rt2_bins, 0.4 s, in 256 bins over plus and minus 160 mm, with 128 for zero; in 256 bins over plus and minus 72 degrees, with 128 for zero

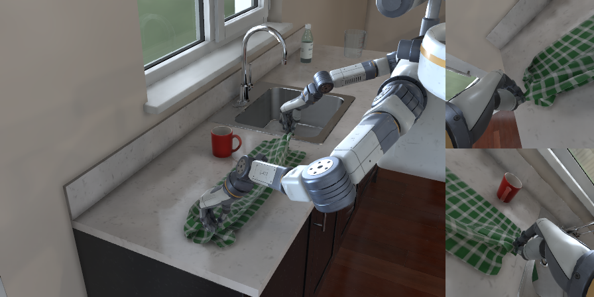R 466 -286 998, 0 0 -100, 100 5 0, 0, tips 15 40 125, 22 51 126, 6 53 126, -13 47 122, -28 49 109. L 438 309 995, -1 2 -100, -100 -2 1, 0, tips 16 -44 124, 17 -56 125, 4 -51 125, -12 -48 122, -28 -50 109. Camera -48 1151 1749, 43 -77 -48, -88 -47 -2

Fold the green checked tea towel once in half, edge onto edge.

0 128 128 129 128 128 126 255 128 128 128 128 128 128 128 128 128 128 128 128 128 128 128 129 128 130 128 128 129 255 128 128 128 128 128 128 128 128 128 128 128 128 128 128 128
